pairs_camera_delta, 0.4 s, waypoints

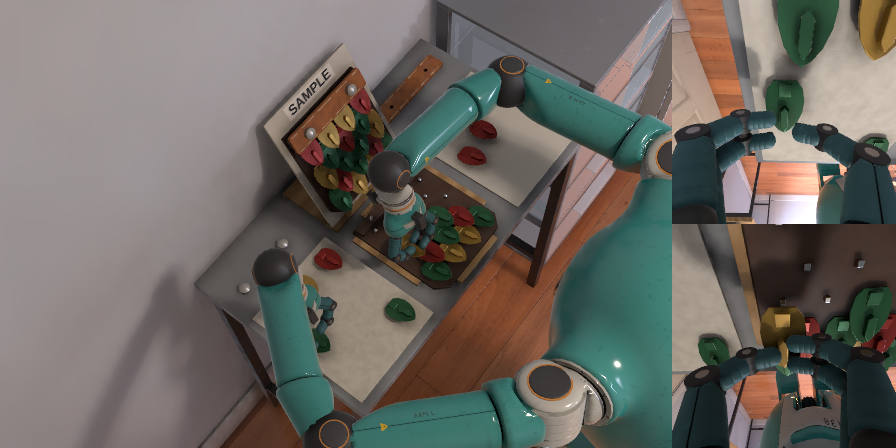R 151 47 1648, 26 58 77, 63 -71 32, 4, tips 0 -11 129, 12 10 131, -12 10 131. L -36 209 1595, 27 57 77, 65 -70 29, 14, tips 0 16 129, 12 -15 131, -12 -15 131. Base. Camera 1546, -9 -46 -88

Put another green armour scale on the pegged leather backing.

R: position x=+0 y=+6 z=+16 rotation rx=-0.1 ry=-0.6 rz=-1.7 grip=-4 thumb thumb_x=+0 thumb_y=+12 thumb_z=-8 index index_x=+0 index_y=-10 index_z=-6 middle middle_x=+0 middle_y=-11 middle_z=-6 | L: position x=+5 y=+7 z=+9 grip=-1 thumb thumb_x=+0 thumb_y=+0 thumb_z=+0 index index_x=+0 index_y=+1 index_z=+0 middle middle_x=+0 middle_y=+1 middle_z=+0 | base forward=+0 left=+0 turn_left=+0.0
